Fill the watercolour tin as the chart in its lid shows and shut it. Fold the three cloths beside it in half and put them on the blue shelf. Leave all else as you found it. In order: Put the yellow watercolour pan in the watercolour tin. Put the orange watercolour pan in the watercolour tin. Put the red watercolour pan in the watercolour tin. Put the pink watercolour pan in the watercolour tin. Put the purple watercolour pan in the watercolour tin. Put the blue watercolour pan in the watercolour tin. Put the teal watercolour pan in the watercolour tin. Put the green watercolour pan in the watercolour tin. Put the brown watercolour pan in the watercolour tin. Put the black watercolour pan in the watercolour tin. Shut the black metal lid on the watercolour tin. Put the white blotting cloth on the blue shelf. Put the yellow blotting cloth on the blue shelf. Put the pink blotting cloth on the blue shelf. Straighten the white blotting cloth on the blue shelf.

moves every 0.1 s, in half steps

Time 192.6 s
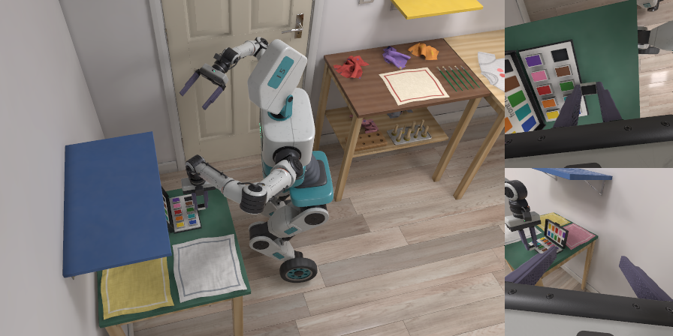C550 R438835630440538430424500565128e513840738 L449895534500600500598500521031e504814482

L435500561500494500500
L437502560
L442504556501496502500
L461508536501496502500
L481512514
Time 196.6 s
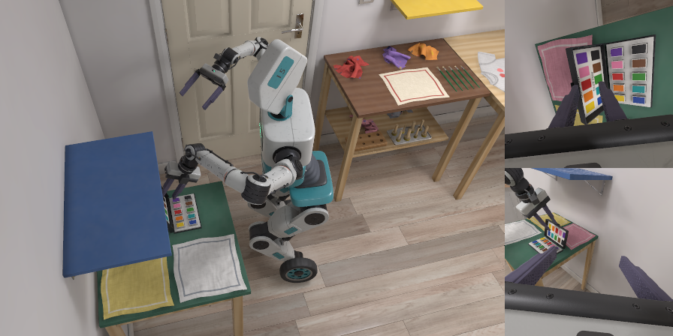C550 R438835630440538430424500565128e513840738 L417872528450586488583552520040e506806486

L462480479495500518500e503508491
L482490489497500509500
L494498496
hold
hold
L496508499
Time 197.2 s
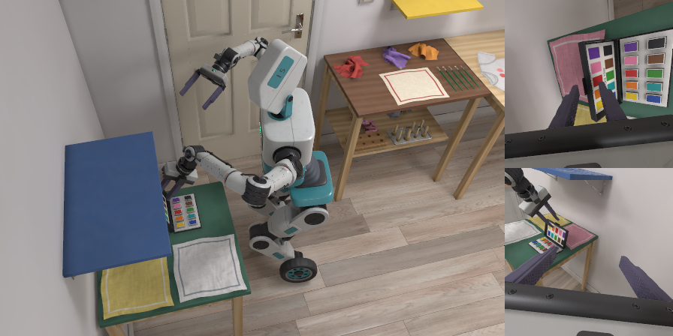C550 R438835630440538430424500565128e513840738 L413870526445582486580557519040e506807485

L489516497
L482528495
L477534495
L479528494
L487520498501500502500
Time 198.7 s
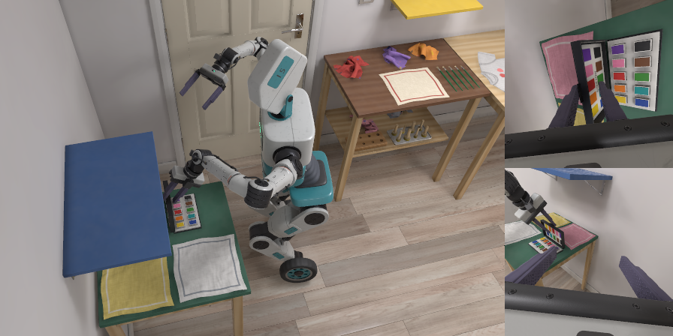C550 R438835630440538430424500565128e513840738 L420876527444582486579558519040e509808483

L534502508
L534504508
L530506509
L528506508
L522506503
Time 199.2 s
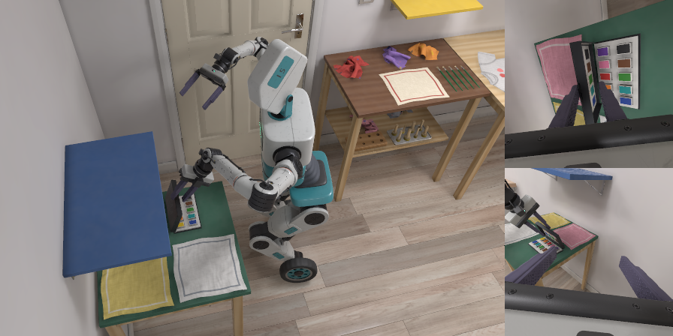C550 R438835630440538430424500565128e513840738 L428877530444582486579558519040e512809481

L516506503
hold
L503502501
hold
hold
L507502502
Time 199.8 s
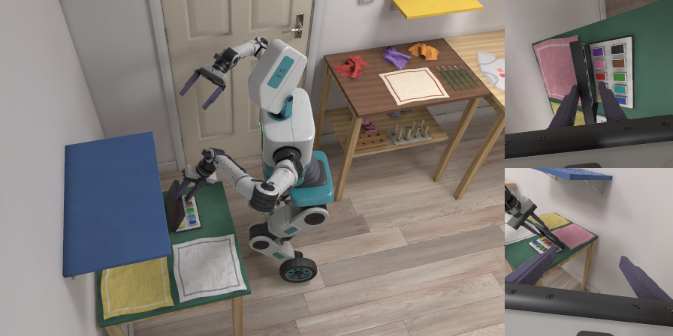C550 R438835630440538430424500565128e513840738 L431878530444582486579558519040e513809480

L516506503
L523510505502500493500
L525512507503500489500
L527514506503500484500
L530516507503500482500
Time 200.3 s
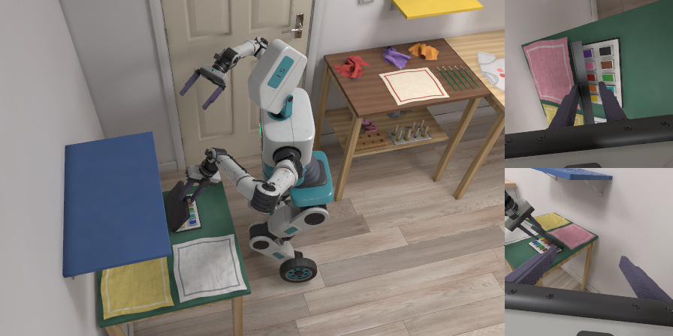C550 R438835630440538430424500565128e513840738 L437881532450586488584551520040e514809480

L527518506505500482500
L525520507505500482500
L523524505505500482500
L523524505505500482500
L520524504505500482500e487510500
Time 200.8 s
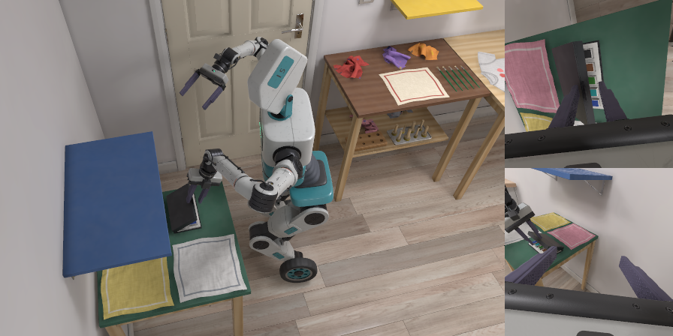C550 R438835630440538430424500565128e513840738 L444887533466594492591535522040e512809481

L518526505503500484500
L516526503503500484500
L514524504504500486500
L509524503503500489500
L507524502501500491500
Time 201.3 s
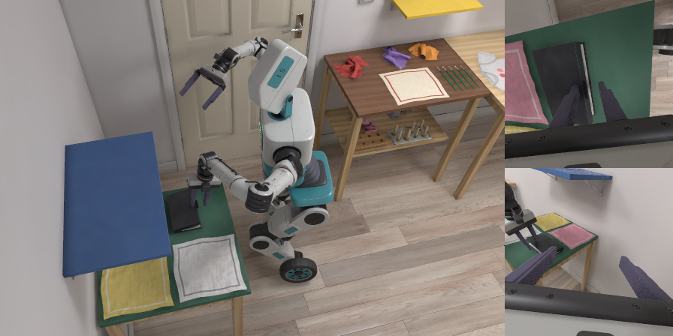C550 R438835630440538430424500565128e513840738 L448894534479598495595521523040e508811481

L506522500502500493500
L504520501503500495500
L503516501
L503512501
hold
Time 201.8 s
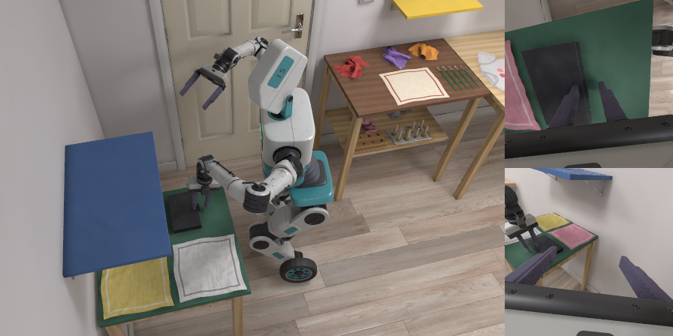C550 R438835630440538430424500565128e513840738 L449898534483598496596518523041e507812481

hold
hold
L500508500
L500512500
L500514500
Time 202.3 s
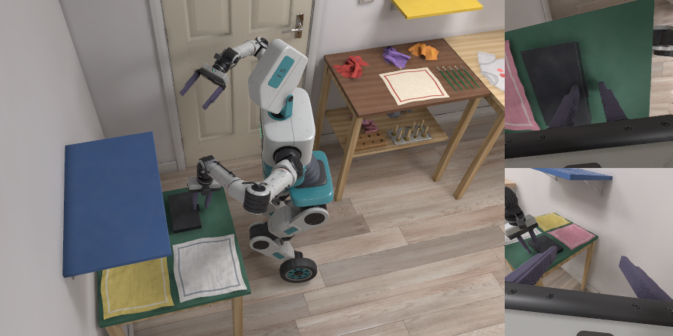C550 R438835630440537430424500565128e513840738 L449899534482598496595518523040e507812481

L500516500
L500520500
L500522500
hold
hold
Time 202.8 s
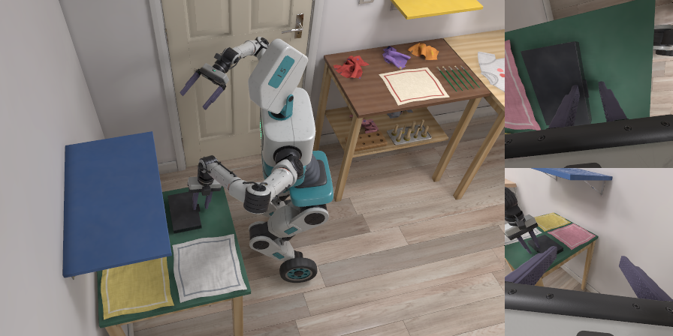C550 R438835631440537430424500565128e513840738 L449899534481598495595520523040e507812481

L500514500
L502504499
L504488499
L506472494500500494500
L514458485504500486500
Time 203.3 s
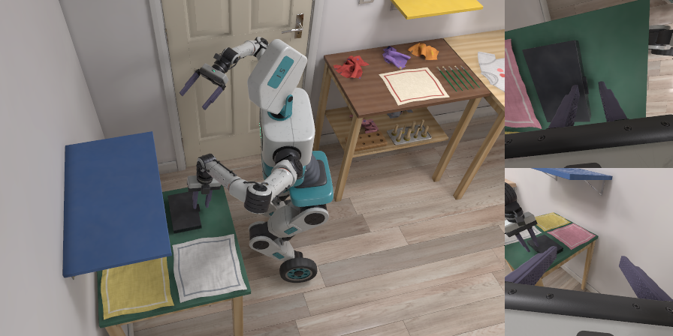C550 R438835630440538430424500565128e513840738 L450895533485599496596515523040e508812481

L522458478505500477500
L523464480505500477500
L519474486505500484500
L512488492501500491500
hold
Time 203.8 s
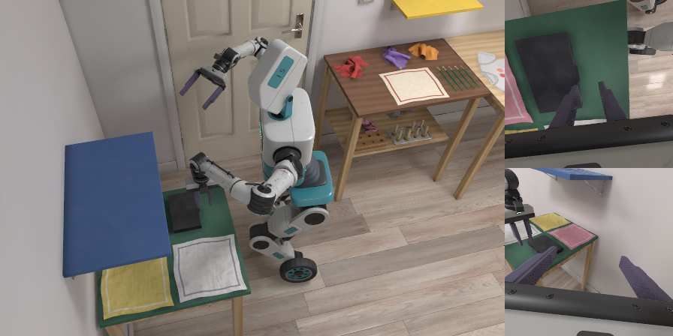C550 R438835630440538430424500565128e513840738 L455888529500600500597500524040e511812480

L500500500
hold
hold
R499504498499506496500 L501500502
R501508496497512490494 L503500503
R502512493496520487500 L505498503500502500500
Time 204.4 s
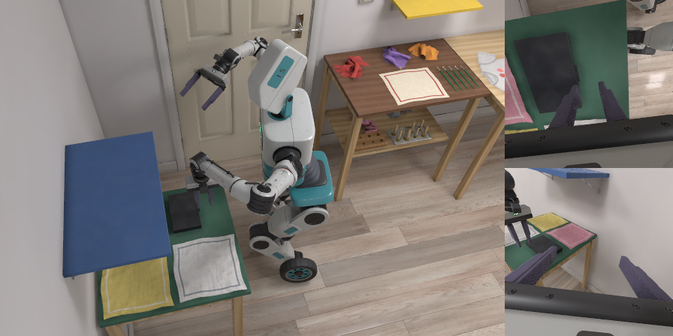C550 R438836630438539432427503568128e512839737 L455888530500600500597500524040e511811480

R501516491495526483490 L506496504500502500503
R501516491494528481500 L506496506500502500500e499506498
R501516491494528481486e465472484 L506498506500504500500
R503516491492528482500 L506498506
R503516491492528482496 L506496506500502500500
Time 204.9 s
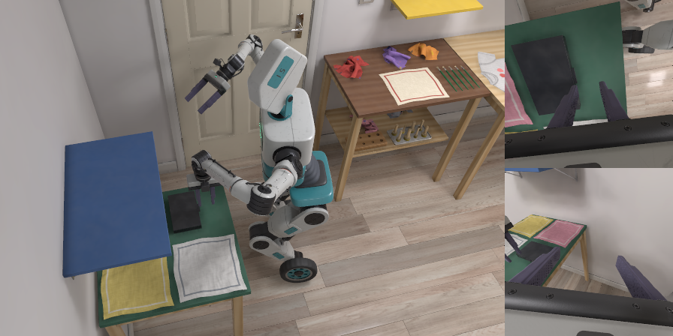C550 R439840628429547447449519584114e503833733 L457887531500600500598500521043e511812480

R503518491494528481500 L506496506500502500500
R504518492494528481496 L506496506500504500500
R504516492494528481500 L506496506
R506518492493528479496 L506496506500502500500
R505518490493528479500 L506496506500502500500
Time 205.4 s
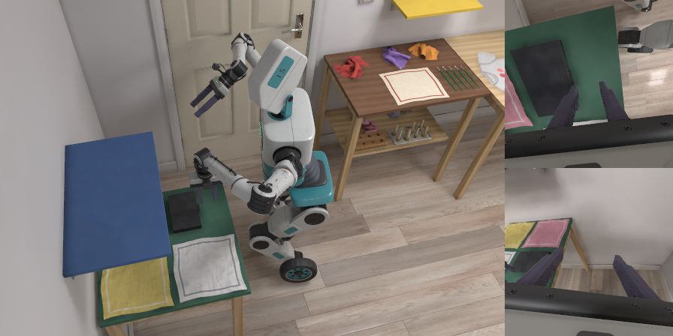C550 R440845625427557463478531592102e490824723 L458886533500600499598500519043e511811480

R505516490494528481496 L506496506502504499500
R506518492494528481500 L506498506
R506518492492528482496 L508498506500502500503
R508518491492526482500e481470460 L508496506500502500500
R508516491494526481496 L506496506500502500500
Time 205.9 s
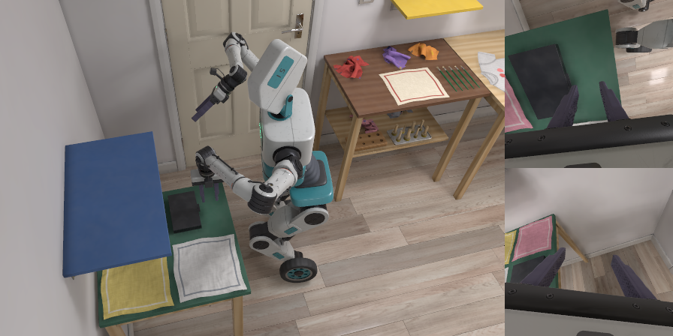C550 R441850623430568478509539592094e482816712 L460885535500600500599500516046e512810480

R507516489494528481500 L506496506500504500500
R507518489494528481496 L506496506
R508518491494528481500 L506496504500502500500
R508518491494528481496 L506496506500502500500
R508518487492526482500 L506498506500504500500
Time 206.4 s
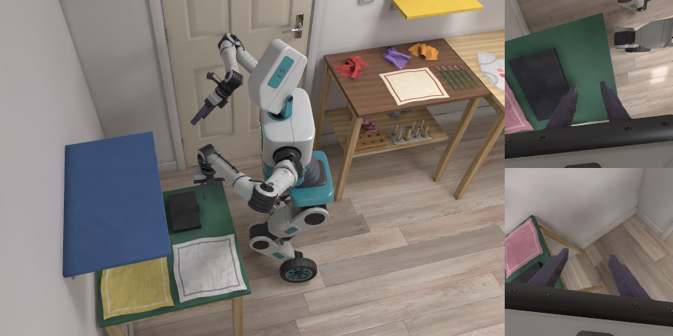C550 R443854620440580492540539583082e476811700 L462884536500600500599500514046e512810481

R512518484492526482496 L506498506500504500503
R519522479494528481500 L506496506
R522528472494528481496 L506496506500502500500
R523530467494528481500 L506496506
R525528467494526481496 L506496506500502500500
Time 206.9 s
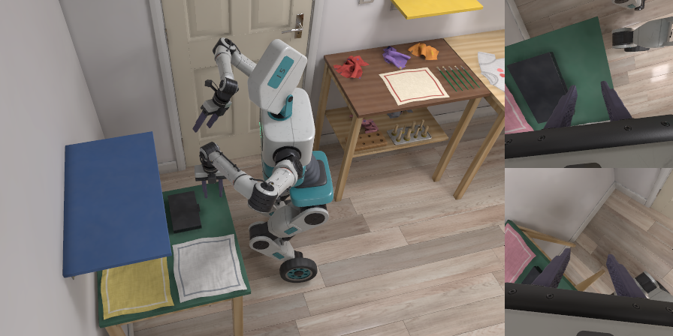C550 R448861614454589500567534566074e471809688 L464883538500600500599500511049e512809481

R527528466492526482500 L508498506500504500500
R527530466492528482496 L508498506
R527530466492528482500 L506496506502502499500
R526528464494526481496 L506496504502502499500
R526528464493526479500 L506496504500502500500
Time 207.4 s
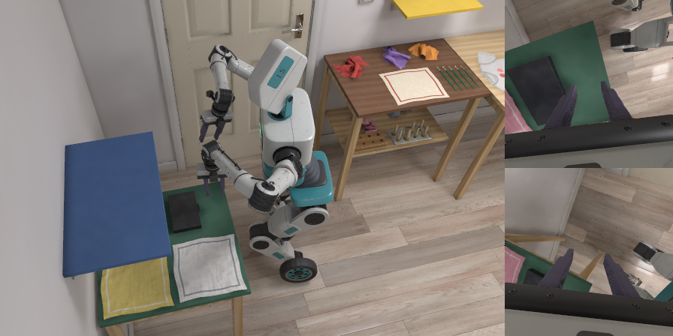C550 R456869604472596504587524543062e467810676 L466882540500600500600500509049e513808481

R526528464491528480496 L506496506500504500500
R527528466492528482500 L507496508
R526526464494526481496e493508471 L506496506500502500503
R526526462494528481500 L506496506500502500500
R526526464493528483500 L506498506500504500500
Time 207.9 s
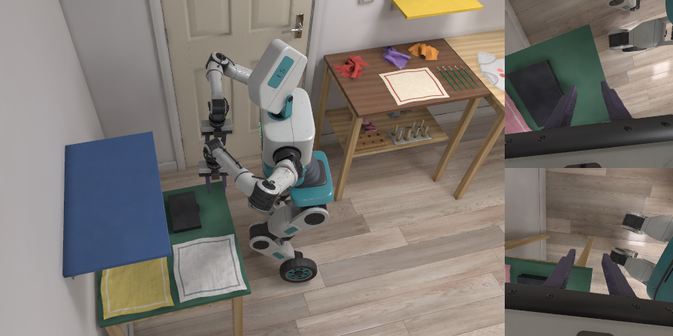C550 R463876594492600503598508517054e464814667 L467881542500600500600500506049e513807482

R522522472493522485500 L506498504
R515514481494514489500 L503498503
R507508489496506495500
R501502497499502498497
R500500500500500500497
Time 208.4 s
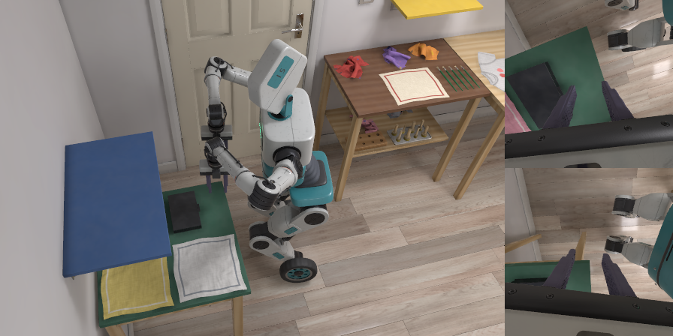C550 R467880589500600500600500504054e463816664 L468880542500600500600500505052e513807482

hold
hold
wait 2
B500500501
B500500506
B500500513
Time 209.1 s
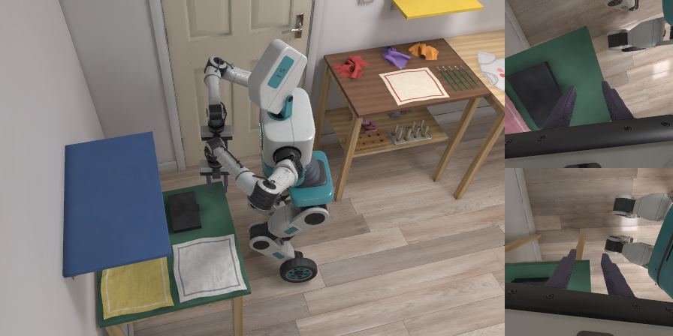C550 R467880589500600500600500505051e463816664 L468880542500600500600500505052e514807482

B500500519
B500500525
L502500499 B500500532
B500500538
R501500497 B500500543
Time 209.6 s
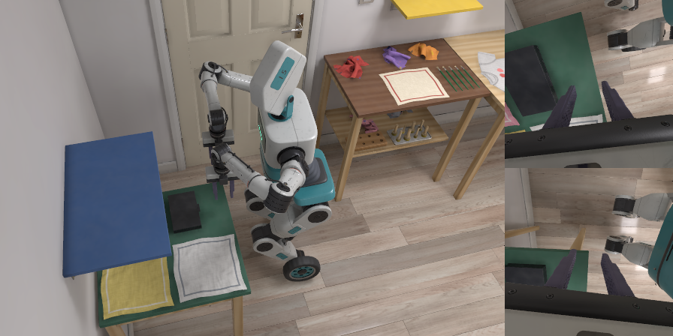C550 R469880580500600500599500516051e457816654 L476880533500600500599500516052e527807478

B500500549
B500500554
B500500559
L502500499 B500500563
B500500568
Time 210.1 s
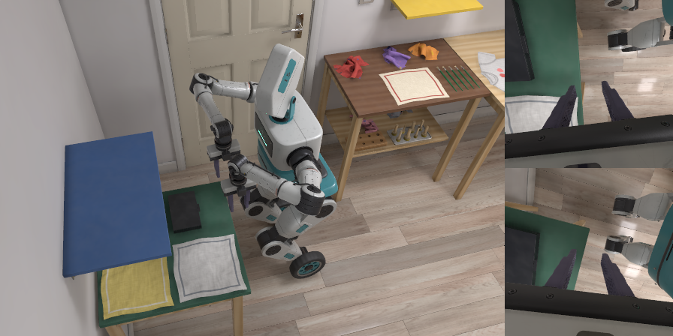C550 R476880563500600500593500536051e448816633 L493880519500600500593500537052e554807476

B500500571
B500500574
B500500577
B500500580
B500500581
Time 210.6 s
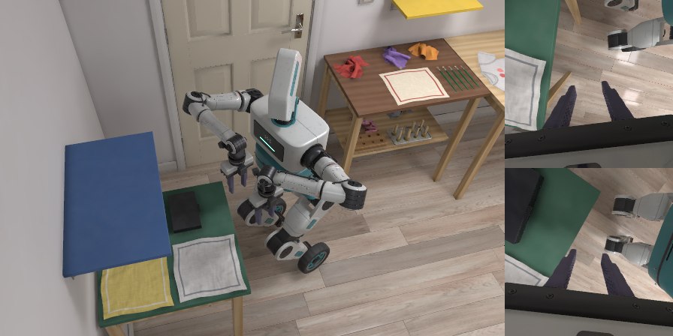C550 R490880544500600500579500562051e444816603 L519880506499600500579500562052e591807483

B500500582
B500500583
B500500584
B500500583
B500500582
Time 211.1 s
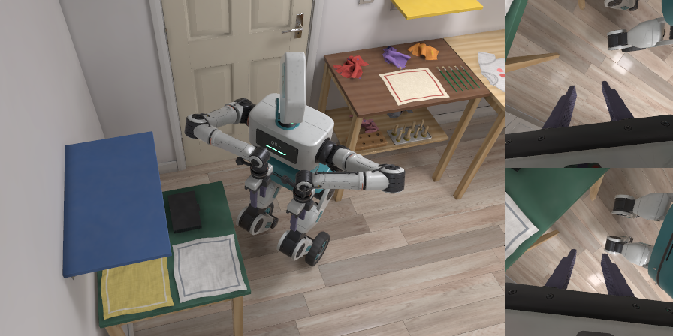C550 R512880528500600500555500583051e450816569 L552880502499600500555500584052e627807502

B500500581
B500500579
B500500576
B500500574
B500500571
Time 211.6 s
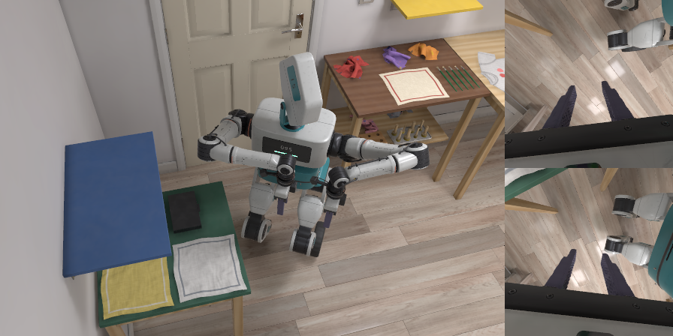C550 R537880520500600500528500596051e465816541 L582880507500600500528500596052e654807530

B500500567
B500500562
B500500558
B500500554
B500500548
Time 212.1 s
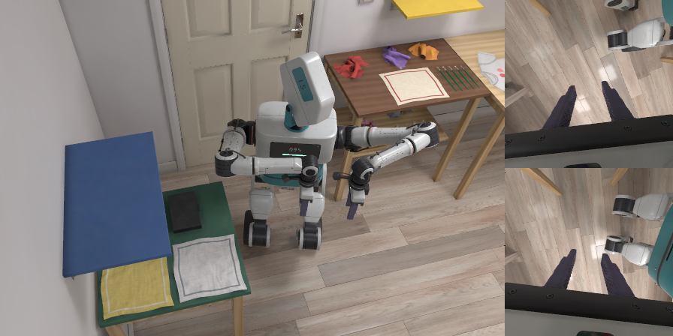C550 R557880520500600500504500600051e482816523 L604880517500600500504500600052e668807556

L499500498 B500500542
B500500537
B500500531
B500500524
B500500518
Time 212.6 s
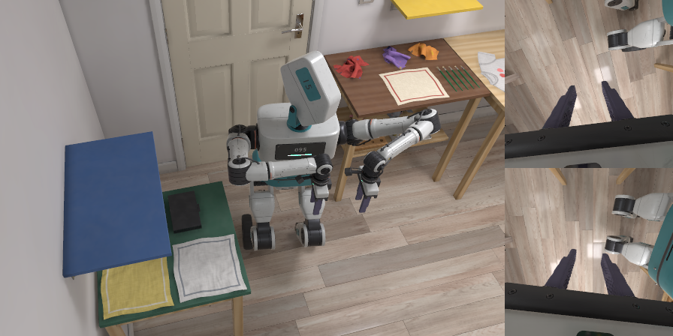C550 R568880521500600500491500600051e493816514 L615880525500600500491500600052e673807572

R497500499 L497500499 B500500512
hold
B505500501
B517500500
B531500501
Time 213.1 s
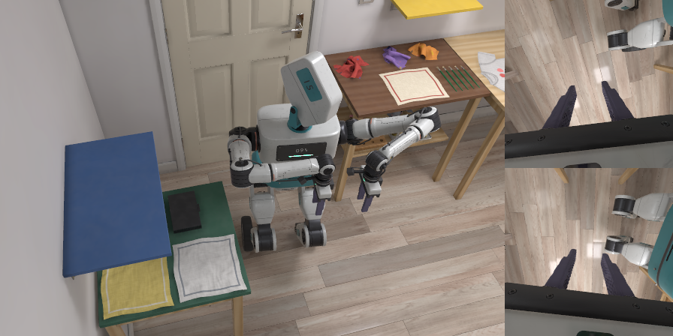C550 R570880519500600499489501599051e495816510 L616880524500600499489501599052e674807572

B543500501
B552500501
B558500501
B561500501
B560500501
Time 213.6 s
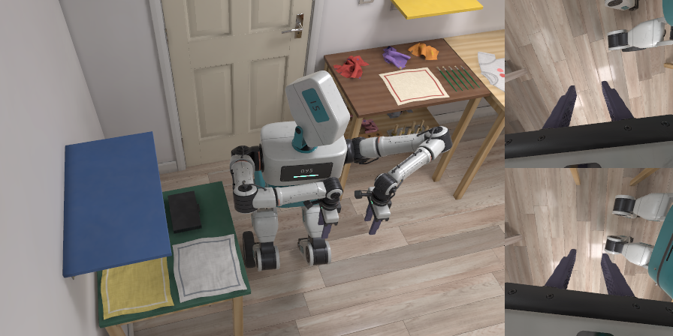C550 R573880490500600500489500599051e498816481 L620880495500600500488500599052e677807544

B555500501
B546500501
L501498502 B535500500
B523500500
B510500500
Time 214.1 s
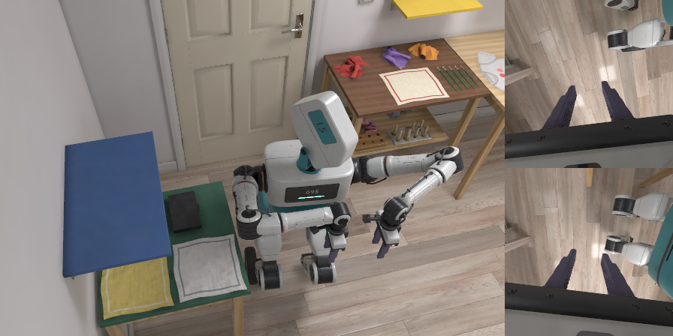C550 R576880467500600500488500599051e501816458 L623880472500600500488500599052e680807521

B502500497
B500500491
B502500484
B504500477
B506500470
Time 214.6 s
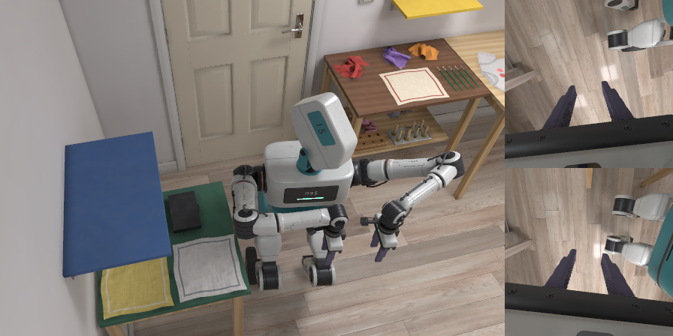C550 R572880465500600500493500600051e497816459 L619880468500600500493500600052e679807514

B507500463
B508500456
L497500499 B508500451
R498500501 B509499446
B510499440
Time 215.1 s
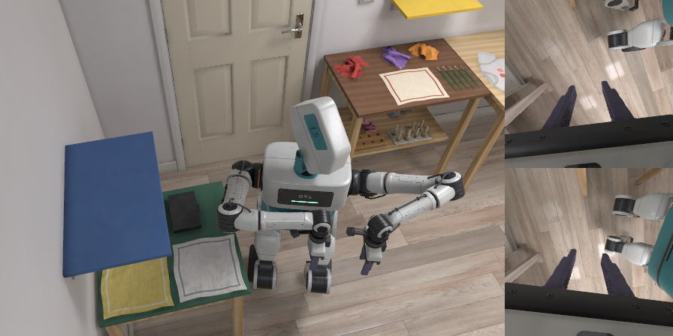C550 R558880459500600500510500599051e483816467 L604880454500600500510500599052e671807489

B511499435
B512500431
B512499428
L500500500500502500500 B513499425
B513499422
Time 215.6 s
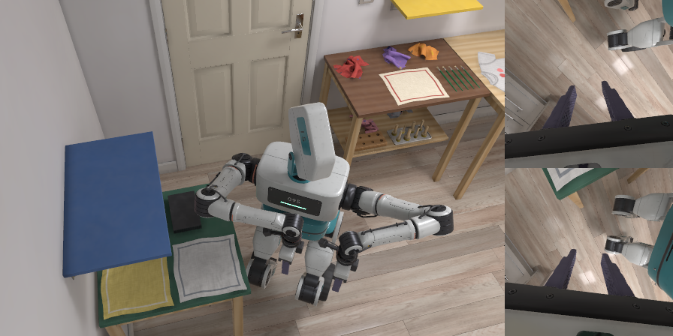C550 R533880455500600500536500593051e463816483 L577880438500600500537500593052e650807454

L500500500500500500500 B514499420
B514499418
R498500501 B514499417
B514499417
B514499418
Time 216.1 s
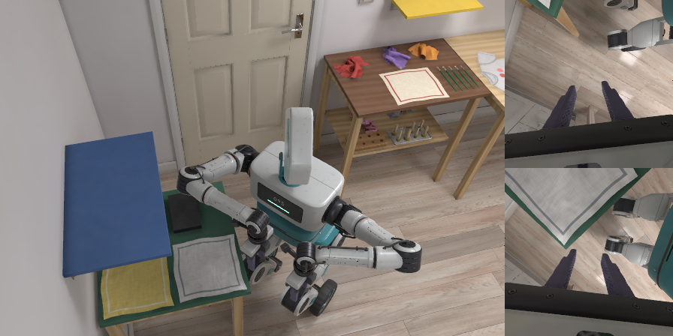C550 R505880459500600500564500577051e447816507 L541880429500600500564500577052e615807421

B513499419
B513499420
B513499422
B513499425
B512499429
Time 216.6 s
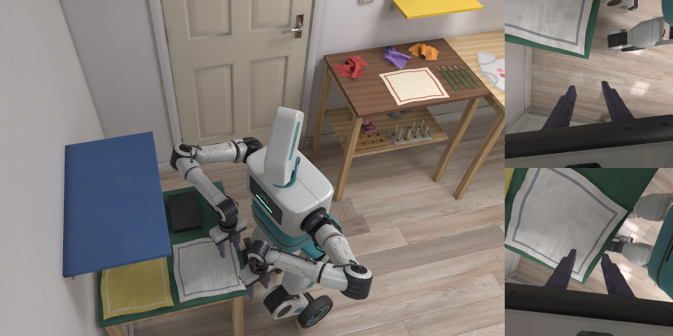C550 R480880472500600500584500554051e439816535 L505880431500600500584500554052e574807402

B511499433
B511499437
B510500441
R499500498 B509500447
B508500453
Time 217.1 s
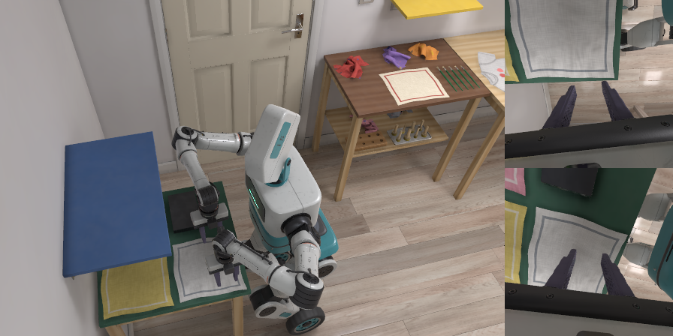C550 R464880486500600500594500533051e439816557 L479880441500600500594500533052e539807396

B507500459
B506500464
R502500499 B505499471
L502500499 B503499478
B502500486
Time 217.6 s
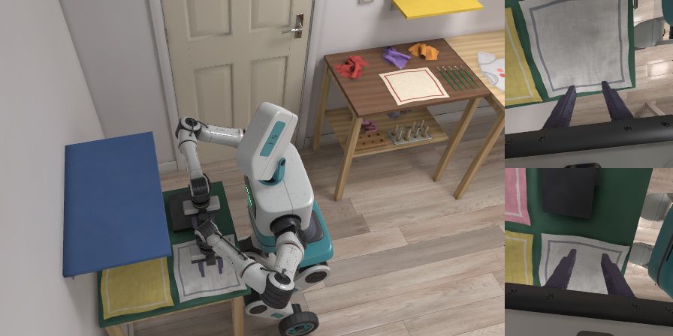C550 R457880495500600500598500521051e441816568 L466880449500600500598500520052e520807396

L501500497 B501501493
hold
hold
hold
hold
B501500501
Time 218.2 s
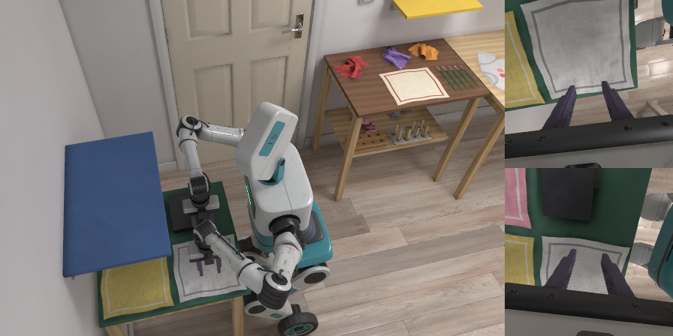C550 R457880495500600500598500520051e442816569 L465880449500600500598500519052e519807396

B507500507
B516500516
B519500518
B512500511
hold
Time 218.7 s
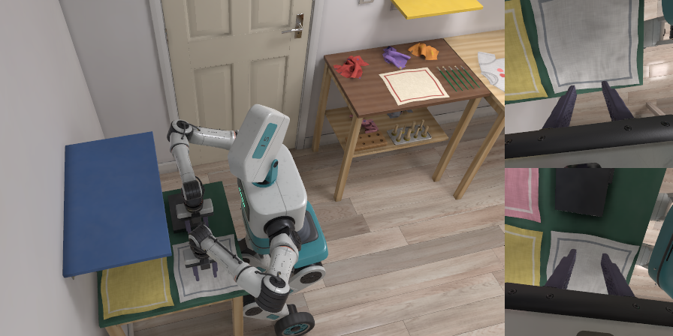C550 R451880490500600500597500524051e433816564 L462880444500600500597500523052e518807394

hold
hold
hold
hold
R504520501 L504520501
